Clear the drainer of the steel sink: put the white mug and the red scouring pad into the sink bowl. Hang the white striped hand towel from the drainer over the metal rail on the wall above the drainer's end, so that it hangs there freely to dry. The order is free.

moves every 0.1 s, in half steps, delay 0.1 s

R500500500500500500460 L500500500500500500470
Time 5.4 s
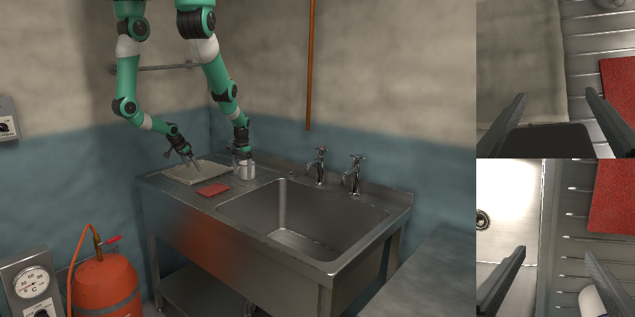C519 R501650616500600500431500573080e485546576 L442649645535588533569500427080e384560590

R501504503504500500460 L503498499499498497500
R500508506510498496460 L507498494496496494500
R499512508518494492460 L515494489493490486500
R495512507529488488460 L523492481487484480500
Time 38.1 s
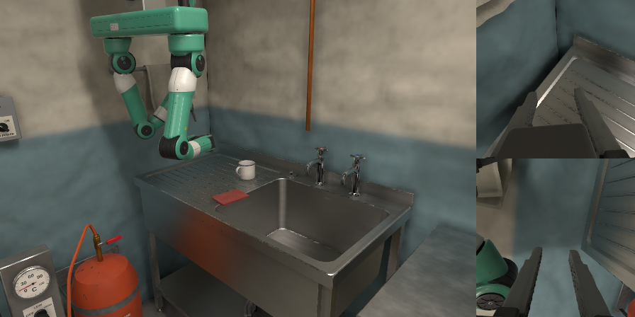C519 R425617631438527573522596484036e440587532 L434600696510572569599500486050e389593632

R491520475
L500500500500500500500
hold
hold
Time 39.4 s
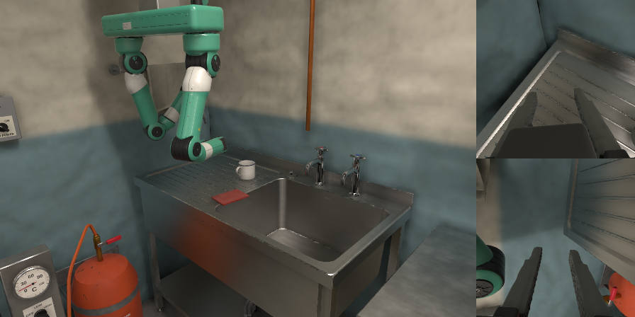C519 R439622617435534568524594475036e453586523 L450600687510573567599500485050e403594624

B512432500
B512430500
B513428500
B513429500
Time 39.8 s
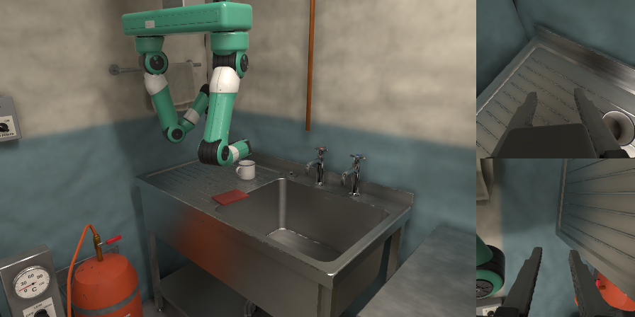C519 R464622603435534568524594475036e476586510 L475600673510573567599500485050e427593611

B513431500
B511435500
B510440500
B509447500
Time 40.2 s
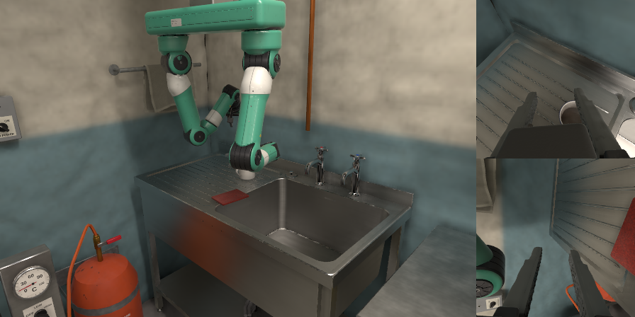C519 R488622590435534568524594475036e502586496 L500600660510573567599500485050e452593598

B508455500
B507464500
B505475500
B503486500
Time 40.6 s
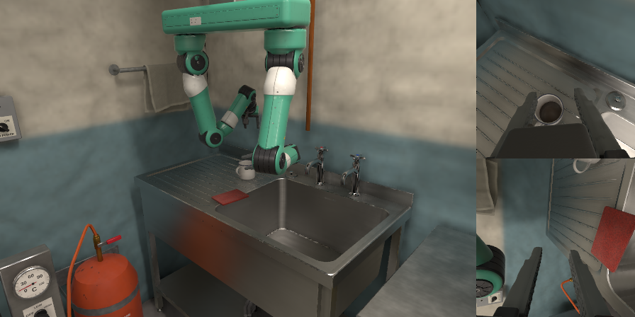C519 R504622582435534568524594475036e519586487 L516600651510573567599500485050e469593588

hold
hold
hold
hold
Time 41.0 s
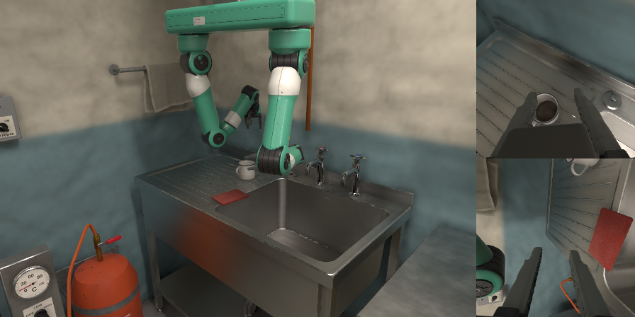C519 R506622581435534568524594475036e522586485 L518600651510573567599500485050e472593587

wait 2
R500506500 L500506500
R500516500e500516500 L500516500e500516500
R500532500e500534500 L500532500e500534500
R500550500e500550500 L500550500e500550500
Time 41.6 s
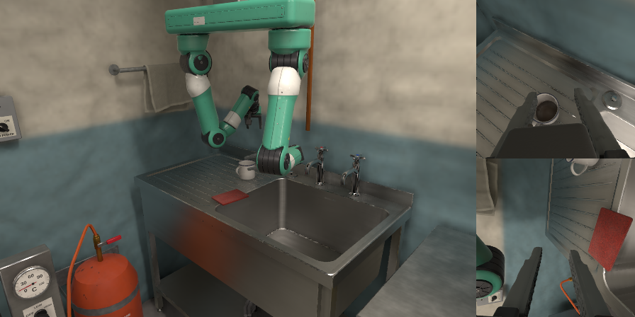C519 R506622581435534568524594475036e522586485 L518601651510573567599500485050e472594587

R500564500e500558500 L500564500e496558499
R500570500e501560503 L500570500e493560497
R500568500e501560503 L500568500e494560498
R500564500e500560500 L500564500e496560499
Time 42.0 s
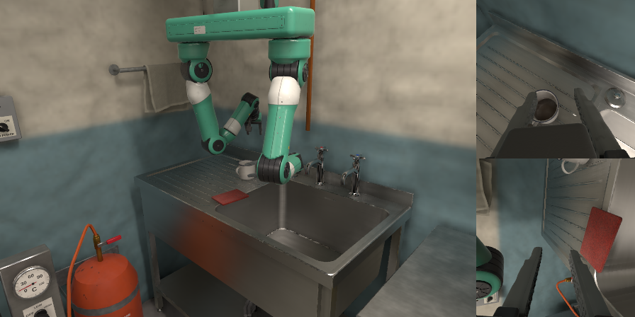C519 R506631581435534568524594475036e522594486 L518610651510573567599500485050e471602586

R500560500e500560500 L500560500e498560499
R500560500e500560500 L500560500e500560500
R500560500e500560500 L500560500e500560500
R500560500e500560500 L500560500e500560500
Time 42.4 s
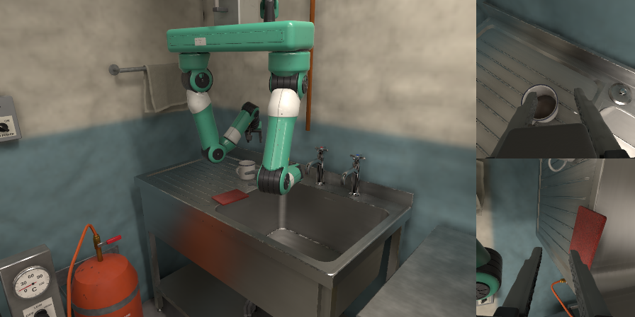C519 R506641581435534568524594475036e522603486 L518619651510573567599500485050e471611586

R500558500e500560500 L500558500e500560500
R500556500e500560500 L500556500e502560501
R500558500e500560500 L500558500e500560500
R500560500e500560500 L500558500e500560500
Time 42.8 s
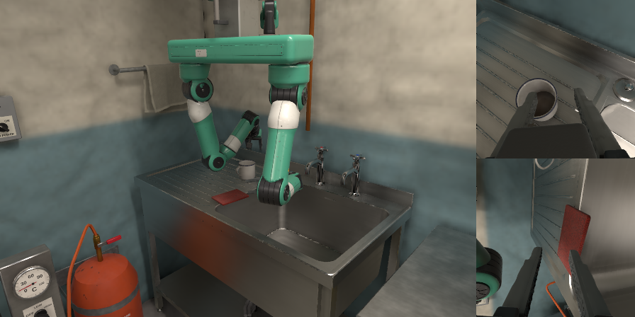C519 R506650581435534568524594475036e522612486 L518628651510573567599500485050e471620586

R500560500e500560500 L500560500e500560500
R500554500e498560499 L500554500e504560501
R500542500e499554497 L500544500e509554506
R500526500e499538497 Le509538506
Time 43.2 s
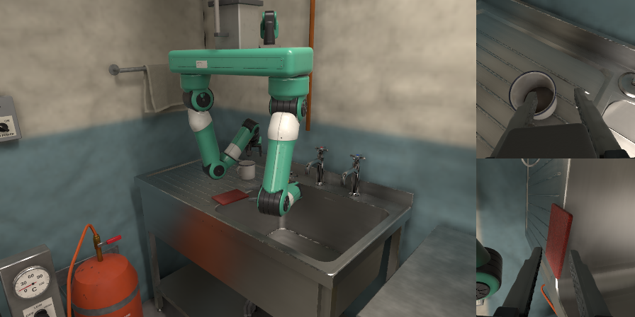C519 R506658581435534568524594475036e522621486 L518637651510573567599500485050e471629586

hold
L500504500
hold
R500502500
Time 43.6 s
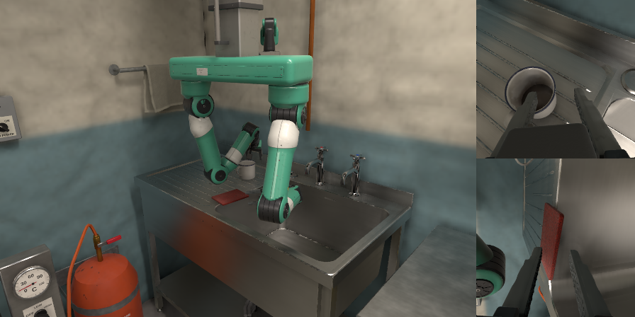C519 R506662581435534568524594475036e522626485 L518640651510573567599500485050e472633587

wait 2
R491506507 L502510512
R480512513 L503522525
R462520526 L502538538
R449524536 L503552542
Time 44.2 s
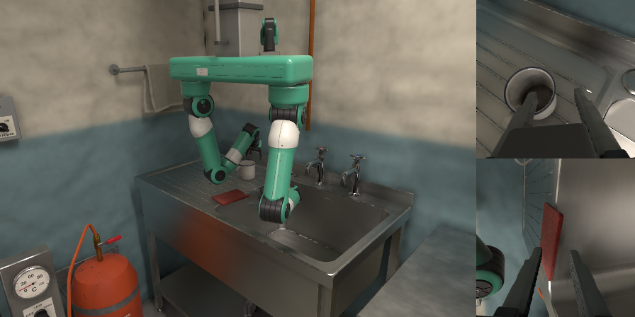C519 R505662582435534568524594475036e524626485 L518641652510573568599500485050e472634587

R442524542 L502560538
R444520542 L501560529
R453514537 L501548518
R464508531 L501536509
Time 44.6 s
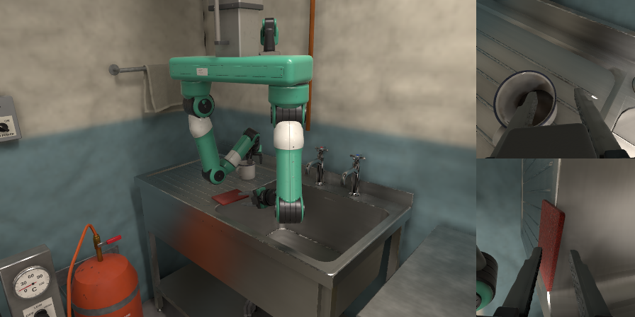C519 R497666587435535568524594475036e536628487 L518649658510573567599500485050e470634587

R477504521 L502520505
hold
hold
R500500500500500500464 L500502500500502500460
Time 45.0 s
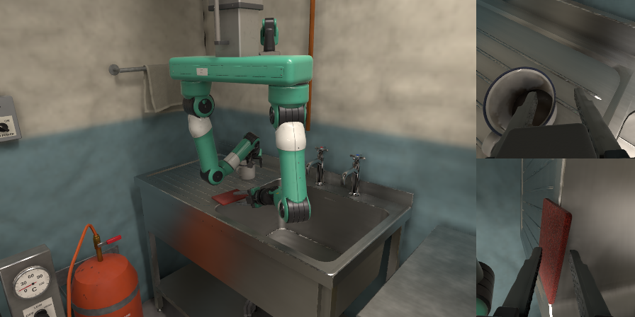C519 R493667591435534568524594475036e541630491 L519654659510573567599500485050e469634586

R500500500 L498500499500502500460
L498500499500500500460
L500500500500500500460
L500500500500500500473
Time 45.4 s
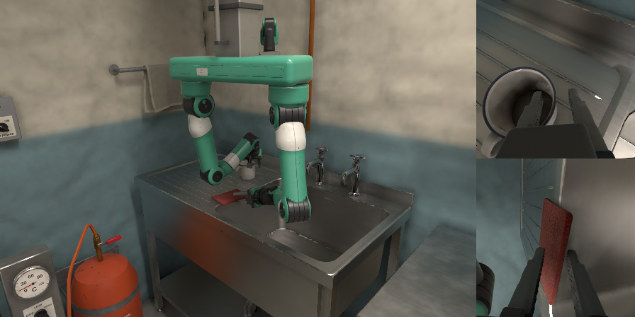C519 R492667591435534568524594475023e541630491 L518654659511573567599500484027e468634586

hold
hold
hold
hold
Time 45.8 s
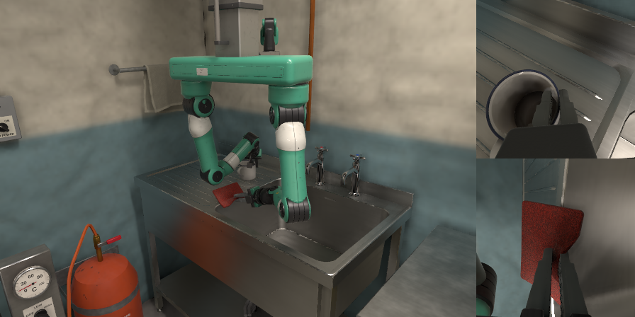C519 R492666592435533568523594476008e541630491 L518654659510573567599501484009e468634586

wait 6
R501500496 L501494498
R502492494 L503484499
R506472491 L504464495
R512454487 L509448495
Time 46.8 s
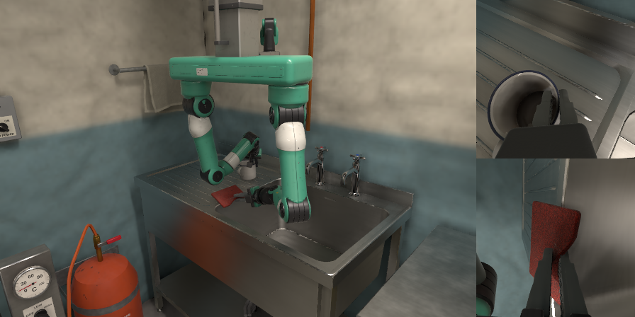C519 R492666592435534568523594475008e541630491 L518653659510573567599501484008e469634586

R513446490 L507444494
R509452493 L504450495
R504468495 L503466497
hold
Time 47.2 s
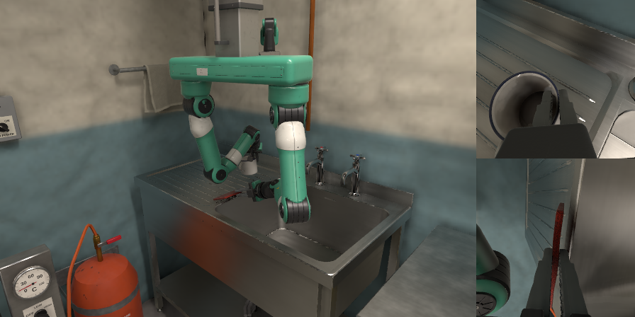C519 R494658590436535568524594475008e540629488 L519645658511573567599500484008e472633588

hold
R500498500
hold
hold
R516500487498502499500 L510500485500502500500
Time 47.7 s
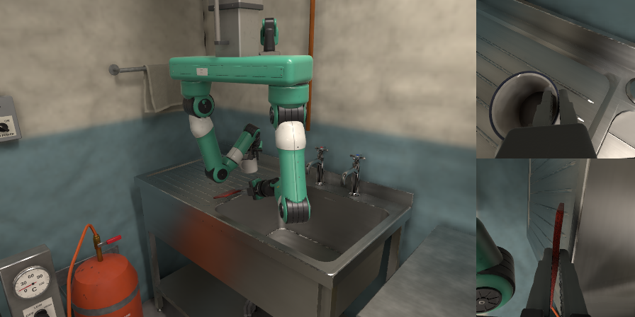C519 R494657590435534568524594475008e540629487 L519643658511573567599500484008e473633589

R533502472497502497500 L524500467500506500500
R558504448494504493500 L542500437500514500500
R573506430490506492500 L558500415500518500500
R576516423490506492500 L566500401500522500500
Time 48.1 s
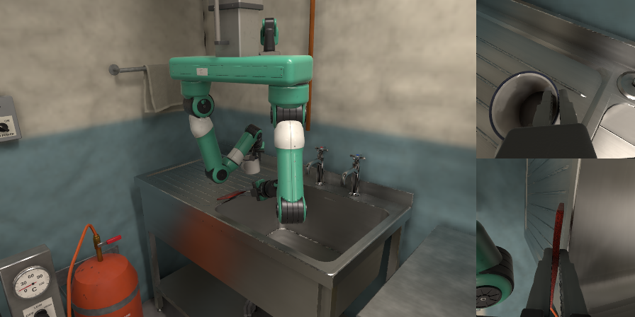C519 R499657585437537568525593473008e536627484 L523643653513573567598500480008e474633588

R571526425490506492500 L570500396500522500500
R564542431490506492500 L573500394500524500500
R556570441490506492500 L576500386500526500500
R546598450490506492500 L583500380500528500500
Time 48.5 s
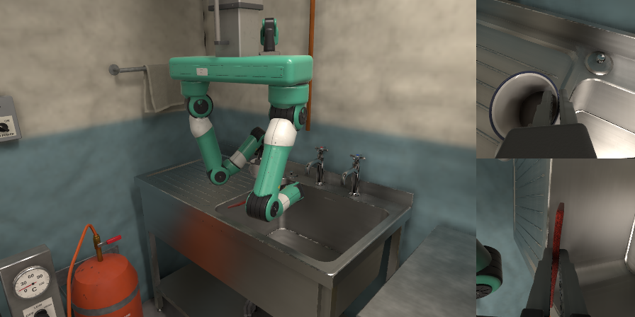C519 R510662574441543569528590467008e514623483 L534643637521573565595500469008e475633584

R535626462491504494500 L586502373498530499500
R526642472491504494500 L586510373497530501500
R524652477490504494500 L578532381497532501500
R522656478489504491500 L568558396500532500500
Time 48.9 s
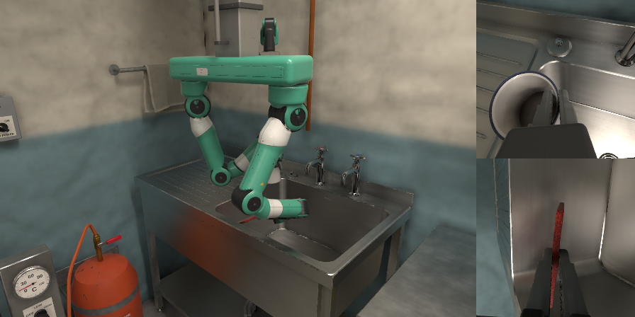C519 R516680568444547568530588463008e503624499 L546644618530573561590500456008e478633580

R521658480489504491500 L548592422500530500500
R518656481489504491500 L531620445500530500500
R517650483490502492500 L513640467498528499500
R515638484490502492500 L504650478498526499500
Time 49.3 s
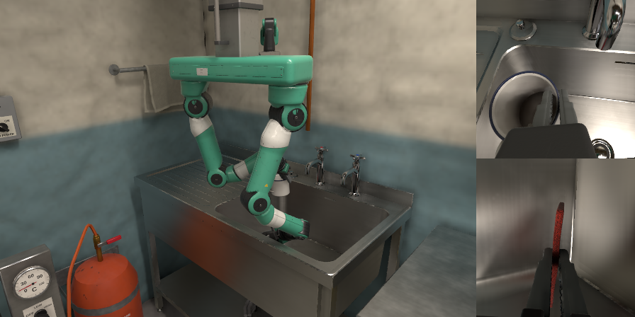C519 R519703566448552568532585459008e510629508 L554657606539573557582501442008e475633578

R510618487 L500654485497524501500
R504594489495500496540 L498656488497524501500
R501568492496500499540 L496656490499524502500
R500548496496500499540 L496658490500524500500
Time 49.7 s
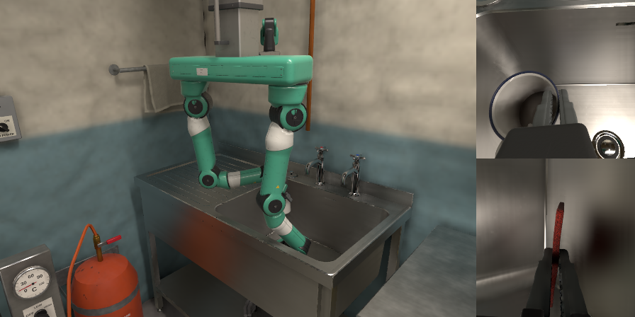C519 R521721564450555567534583456009e523634514 L554680604546573551574500432008e467635579

R499532497496500499540 L494658489500524500500
R499522497498500499528 L495654491498524499500
R501514498 L495644491497522501500
L495628491497518501500
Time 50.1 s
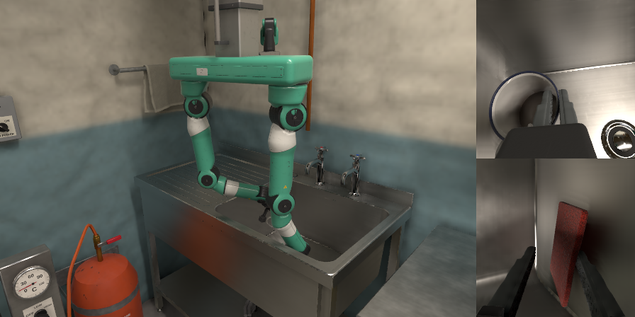C519 R521726564450556566534583455058e532635516 L554703602553572545565500424008e465635579

R503504499 L495606491
R505500493 L494582493
R512494486 L495558496499504504500
R520482478 L495540496
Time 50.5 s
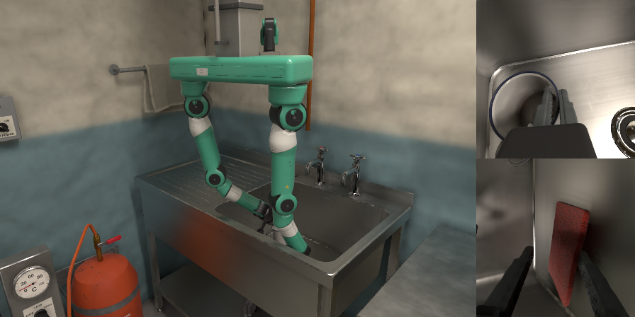C519 R521727563450556566534583455059e534635517 L554719602555572541560500420008e473634579

R522460478 L497524497
R517432485 L498514499499500502528
R510402497 L498508499498500499500
R499374508
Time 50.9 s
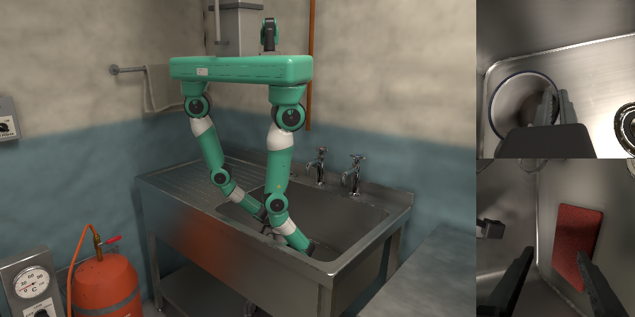C519 R525721560451557566534582455059e528634517 L554722601555573541559501419008e478632578

R493354517 L497502503
R492346520 L498494499
R493376517 L495480496
R493420512 L491468494
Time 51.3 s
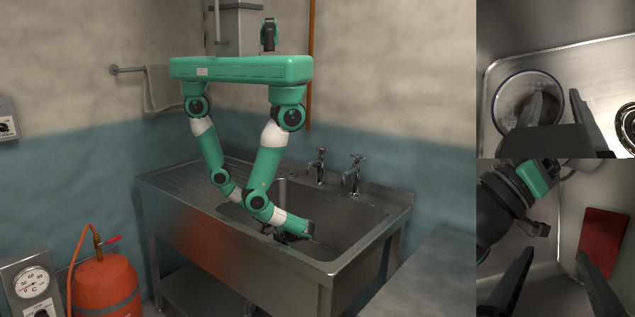C519 R524700562451558565535582454059e510630514 L553723601555573541559500419036e478633578

L491470494
hold
hold
hold
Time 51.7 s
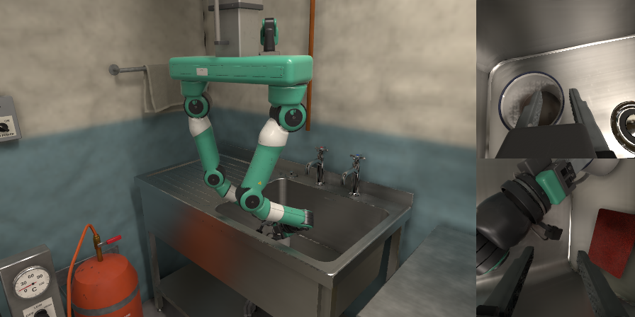C519 R524693563450557566535582455059e505627511 L552719600555573540559500419036e472634579

hold
hold
R501492503 L498486499
R501482503 L496468499
R501464503 L493438495501498498500
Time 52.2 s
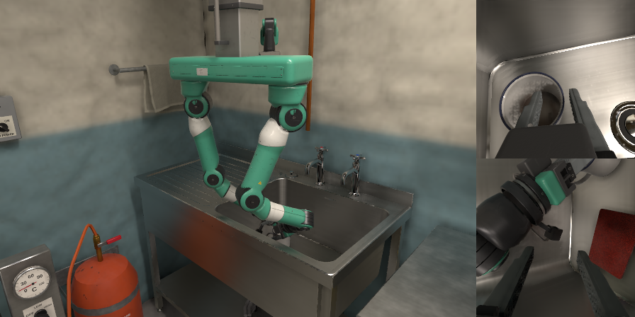C519 R524693563450556566534583455059e505627511 L552718600555573541559500419036e471634579

R503446503 L490408494
R503430503 L490380492
R505420504 L490360492
R505414504 L493350495
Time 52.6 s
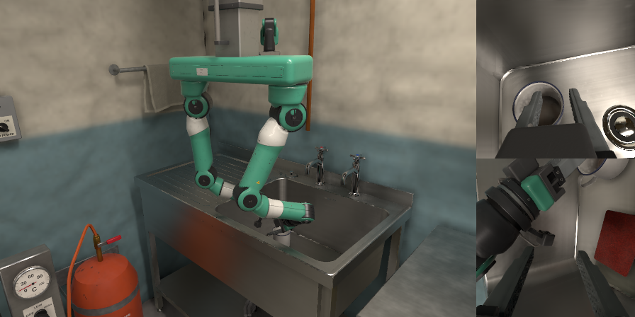C519 R524685564450557566534582455059e503626510 L551704599555573541560500420036e463635579

R504412506 L495344496
R504414506 L495344496
R502422505 L497348497
R501438503 L494372498
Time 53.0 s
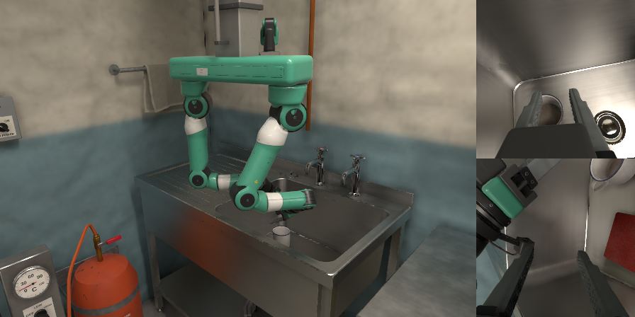C519 R525672564451557566535582455059e500625508 L550681599555573541560500420036e456635580

R501454503 L496402499502502501500
R499472502 L496438499
hold
R500494500 L500486500500500500500
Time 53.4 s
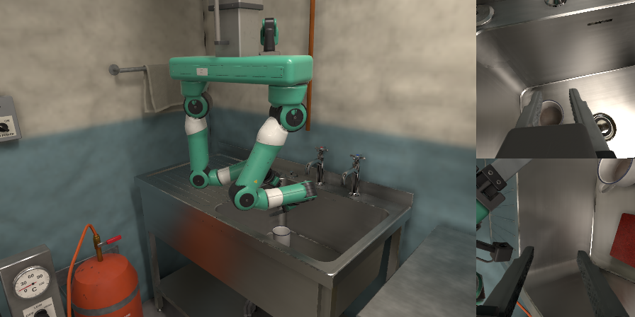C519 R525665565450557566534582455059e500624508 L549666598555573541559500419036e457635580

hold
hold
hold
hold
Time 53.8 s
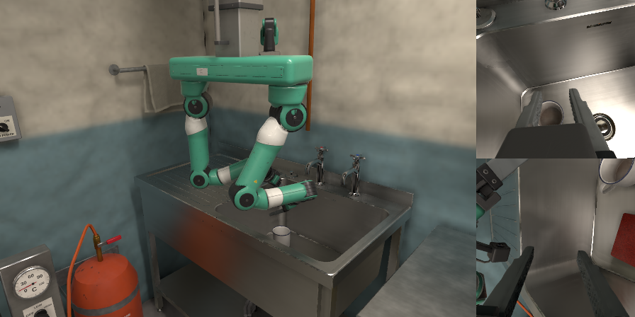C519 R525664565450556566534583455059e500624508 L549665598555573541559500419036e457635580

hold
hold
hold
hold
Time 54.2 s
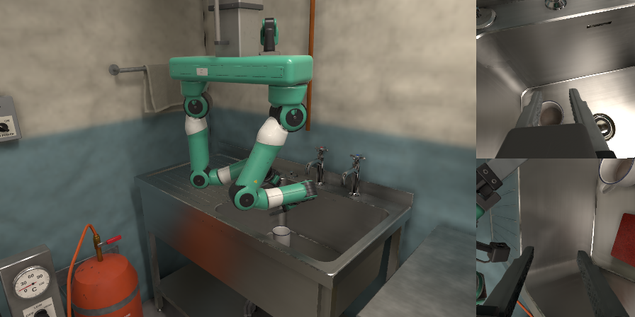C519 R525665565450556566534583455059e500624508 L549665598555573541559500419036e457635580

hold
hold
hold
hold
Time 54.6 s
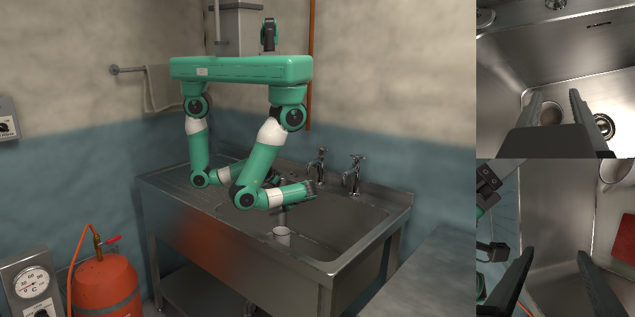C519 R525665565450556566534583455059e500624508 L549665598555573541559500419036e457635580

done
